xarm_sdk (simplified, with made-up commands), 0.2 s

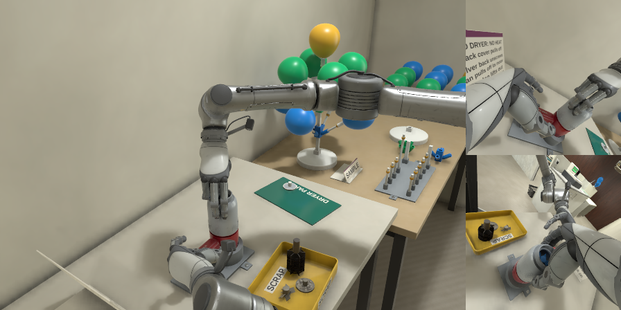R 691 59 169, 0 0 -100, -54 84 0, 70, tips 12 8 134, 26 95 136, 7 94 136, -11 43 71. L 646 187 152, 32 -88 -34, -94 -34 0, 55, tips 11 -2 134, 16 -100 135, 6 -47 80, -11 -44 71. Base. Camera 158 702 735, 54 -70 -46, -80 -59 -4
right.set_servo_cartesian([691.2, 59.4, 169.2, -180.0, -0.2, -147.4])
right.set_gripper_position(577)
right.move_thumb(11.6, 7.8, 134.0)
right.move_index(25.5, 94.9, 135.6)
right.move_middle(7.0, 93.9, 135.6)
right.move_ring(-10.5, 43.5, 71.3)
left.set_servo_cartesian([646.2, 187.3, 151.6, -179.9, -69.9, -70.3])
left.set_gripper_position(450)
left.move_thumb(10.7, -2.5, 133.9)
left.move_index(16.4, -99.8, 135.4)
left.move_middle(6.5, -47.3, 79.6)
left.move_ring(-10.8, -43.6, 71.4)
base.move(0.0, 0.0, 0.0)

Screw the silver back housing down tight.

right.set_servo_cartesian([691.9, 58.7, 168.9, -179.5, 0.0, -164.1])
right.set_gripper_position(431)
right.move_thumb(12.1, 25.7, 133.0)
right.move_index(25.0, 86.1, 135.6)
right.move_middle(7.0, 85.1, 134.1)
right.move_ring(-10.5, 43.5, 68.3)
left.set_servo_cartesian([646.3, 187.3, 151.5, -179.9, -69.9, -70.3])
left.set_gripper_position(452)
left.move_thumb(10.7, -2.1, 133.9)
left.move_index(16.3, -100.1, 135.5)
left.move_middle(6.3, -47.5, 78.9)
left.move_ring(-10.7, -43.7, 70.6)
